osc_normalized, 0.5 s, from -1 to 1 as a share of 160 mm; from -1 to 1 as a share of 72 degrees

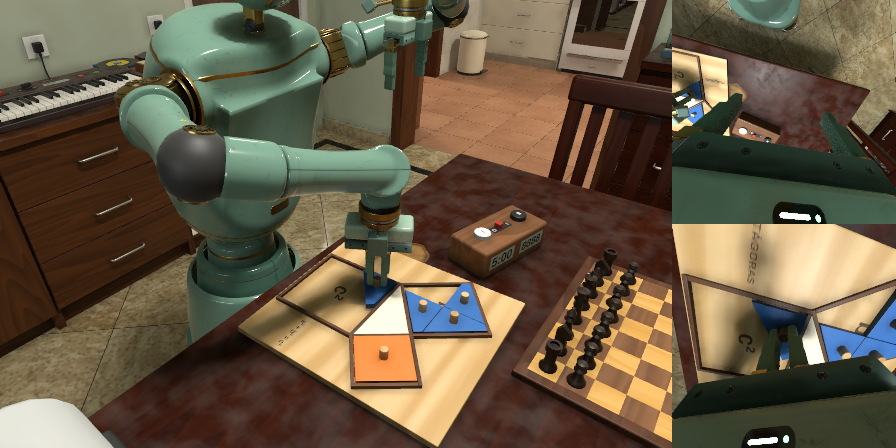R 507 -114 45, 0 0 -100, 87 50 0, 12. L 358 202 302, 0 0 -100, 0 100 0, 110. Base. Camera 869 -690 592, -52 66 -54, 79 61 -1

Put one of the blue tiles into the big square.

[0.010, 0.015, -0.014, 0.001, -0.001, 0.000, 1.00, 0.000, 0.000, 0.000, 0.000, 0.000, 0.000, -1.00, 0.000, 0.000, 0.000]
